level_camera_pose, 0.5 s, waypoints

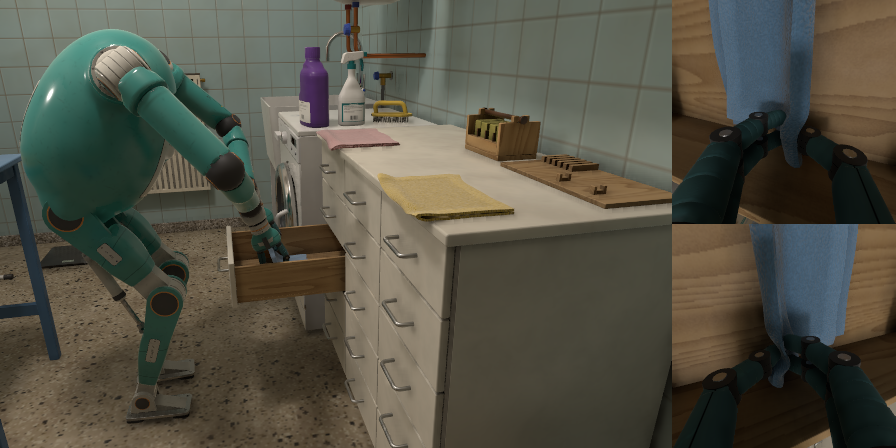R -182 658 1421, 34 94 8, 91 -35 21, 0, tips 0 -10 147, 12 6 147, -12 7 147. L -228 655 1612, 33 94 8, -92 34 -20, 1, tips 0 12 147, 12 -6 148, -12 -6 147. Base. Camera 1133, 0 34 94, 100 1 0
R454664605534594508591465521000t500500500i500500500m500500500 L443664653533594508408534480001t500500500i500500500m500500500 B500500500

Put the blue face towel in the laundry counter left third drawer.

R447673604528596506593471521000t500520490i500486494m500485493 L435672652527596506406528479000t500479490i500517492m500516493
